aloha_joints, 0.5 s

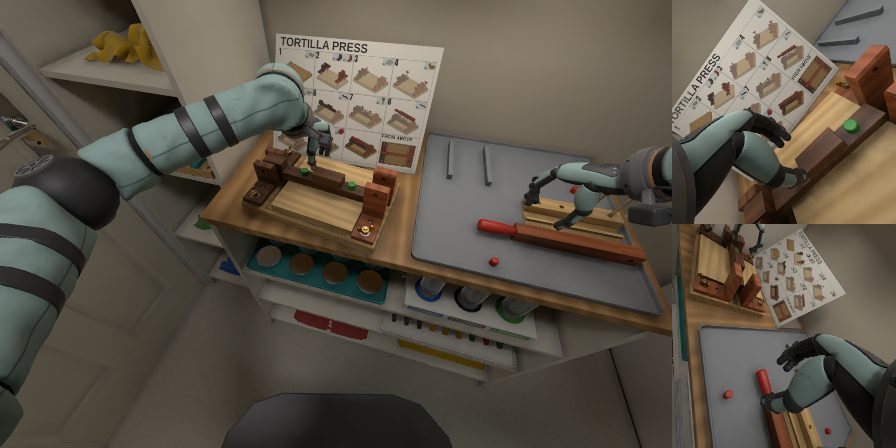R joints 38 111 -32 127 105 -49 36, 429 -340 176, 0 0 -100, 94 34 0, 42, tips 13 12 104, 20 67 106, 6 67 105. L joints 82 38 -59 82 81 -81 63, 616 43 132, 0 1 -100, -92 38 1, 41, tips 13 -13 105, 20 -67 106, 5 -67 105. Torso joints 240. Base. Camera 142 -2 507, 61 1 -79, 1 -100 0
[1.426, 0.656, -1.037, 1.438, 1.407, -1.409, 1.091, 0.51, 0.013, -0.013, 0.105, 0.020, -0.067, 0.106, 0.005, -0.067, 0.105, 0.670, 1.929, -0.558, 2.213, 1.825, -0.861, 0.626, 0.52, 0.013, 0.012, 0.104, 0.020, 0.067, 0.106, 0.006, 0.067, 0.105, 0.240, 0.000, 0.000, 0.000]

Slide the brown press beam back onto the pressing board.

[1.398, 0.644, -1.045, 1.431, 1.362, -1.372, 1.084, 0.52, 0.013, -0.012, 0.105, 0.020, -0.067, 0.105, 0.005, -0.066, 0.106, 0.670, 1.927, -0.558, 2.211, 1.826, -0.861, 0.625, 0.53, 0.013, 0.011, 0.104, 0.020, 0.067, 0.106, 0.006, 0.067, 0.105, 0.240, 0.000, 0.000, 0.000]
